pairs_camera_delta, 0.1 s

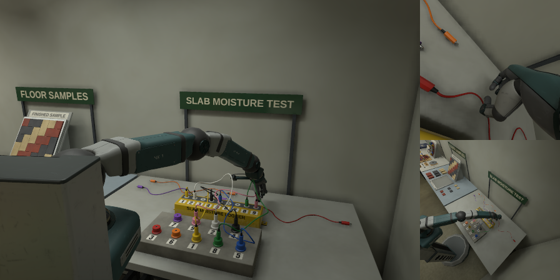R 229 269 1213, 16 97 16, 44 -22 87, 9, tips 17 30 106, 18 65 108, 6 43 74. Base. Camera 597, 0 -97 -25

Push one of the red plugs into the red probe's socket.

position x=-1 y=+21 z=+5 rotation rx=-0.1 ry=+0.0 rz=+0.0 grip=+1 thumb thumb_x=+0 thumb_y=+0 thumb_z=+0 index index_x=-1 index_y=-1 index_z=+0 middle middle_x=+0 middle_y=+0 middle_z=+0 | base forward=+0 left=+0 turn_left=+0.0
